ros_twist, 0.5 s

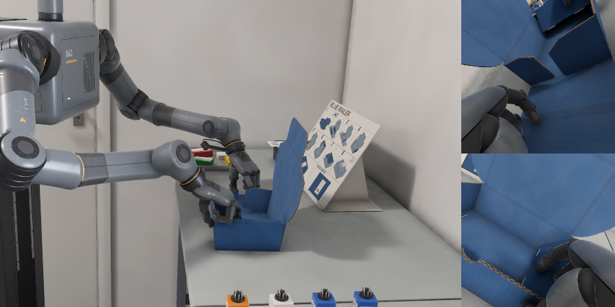R 527 -103 59, 0 18 -98, 97 26 5, 23, tips 23 32 122, 28 97 124, 6 44 74, -13 40 66. L 537 251 11, 7 -3 -100, -73 68 -7, 40, tips 14 -6 115, 27 -83 115, 6 -44 75, -13 -40 67. Base. Camera 761 -1371 600, -16 95 -27, 98 18 5

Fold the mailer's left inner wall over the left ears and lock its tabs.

right_twist: {linear: {x: 0.000, y: 0.002, z: -0.002}, angular: {x: 0.00, y: 0.00, z: 0.00}}
right_gripper: {position: 0.019}
right_thumb: {thumb_x: 0.000, thumb_y: 0.000, thumb_z: 0.000}
right_index: {index_x: 0.000, index_y: 0.000, index_z: 0.000}
right_middle: {middle_x: 0.000, middle_y: 0.000, middle_z: 0.000}
right_ring: {ring_x: 0.000, ring_y: 0.000, ring_z: 0.000}
left_twist: {linear: {x: 0.000, y: -0.003, z: 0.022}, angular: {x: 0.00, y: 0.01, z: 0.00}}
left_gripper: {position: 0.024}
left_thumb: {thumb_x: 0.006, thumb_y: -0.006, thumb_z: -0.004}
left_index: {index_x: 0.000, index_y: 0.000, index_z: 0.000}
left_middle: {middle_x: 0.000, middle_y: 0.000, middle_z: 0.000}
left_ring: {ring_x: 0.000, ring_y: 0.000, ring_z: 0.000}
cmd_vel: {linear: {x: 0.000, y: 0.000}, angular: {z: -0.002}}
